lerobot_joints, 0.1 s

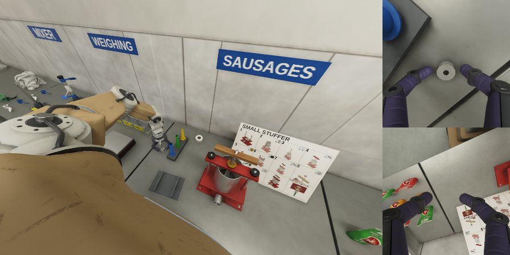R joints 142 46 -123 132 -72 30 90, 292 -300 401, 0 0 -100, 17 99 0, 40, tips 0 -29 146, 0 28 146. L joints 64 51 -121 56 -38 11 73, 334 530 18, 0 0 -100, -84 54 0, 40, tips 0 29 146, 0 -28 146. Torso joints 659. Base. Head 40 45. Camera 77 54 731, 54 46 -71, 65 -76 0
{"right_j1.pos": 142.0, "right_j2.pos": 45.8, "right_j3.pos": -122.8, "right_j4.pos": 132.1, "right_j5.pos": -72.2, "right_j6.pos": 29.9, "right_j7.pos": 90.4, "right_grip.pos": 32, "right_thumb_x.pos": 0.0, "right_thumb_y.pos": -28.7, "right_thumb_z.pos": 145.6, "right_index_x.pos": 0.0, "right_index_y.pos": 27.6, "right_index_z.pos": 146.4, "left_j1.pos": 64.4, "left_j2.pos": 51.2, "left_j3.pos": -120.7, "left_j4.pos": 56.1, "left_j5.pos": -37.7, "left_j6.pos": 11.4, "left_j7.pos": 72.5, "left_grip.pos": 32, "left_thumb_x.pos": 0.0, "left_thumb_y.pos": 28.8, "left_thumb_z.pos": 146.4, "left_index_x.pos": 0.0, "left_index_y.pos": -28.2, "left_index_z.pos": 146.1, "t1.pos": 659.2, "forward.pos": 0.0, "left.pos": 0.0, "turn_left.pos": 0.0, "pan.pos": 40.5, "tilt.pos": 45.1}

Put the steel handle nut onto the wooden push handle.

{"right_j1.pos": 142.0, "right_j2.pos": 45.8, "right_j3.pos": -122.7, "right_j4.pos": 132.1, "right_j5.pos": -72.2, "right_j6.pos": 29.9, "right_j7.pos": 90.4, "right_grip.pos": 32, "right_thumb_x.pos": 0.0, "right_thumb_y.pos": -29.0, "right_thumb_z.pos": 145.6, "right_index_x.pos": 0.0, "right_index_y.pos": 28.0, "right_index_z.pos": 146.4, "left_j1.pos": 64.2, "left_j2.pos": 50.9, "left_j3.pos": -120.8, "left_j4.pos": 55.2, "left_j5.pos": -37.5, "left_j6.pos": 11.8, "left_j7.pos": 72.4, "left_grip.pos": 15, "left_thumb_x.pos": 0.0, "left_thumb_y.pos": 16.8, "left_thumb_z.pos": 146.4, "left_index_x.pos": 0.0, "left_index_y.pos": -17.2, "left_index_z.pos": 147.1, "t1.pos": 659.2, "forward.pos": 0.1, "left.pos": -0.1, "turn_left.pos": 0.0, "pan.pos": 40.4, "tilt.pos": 45.1}
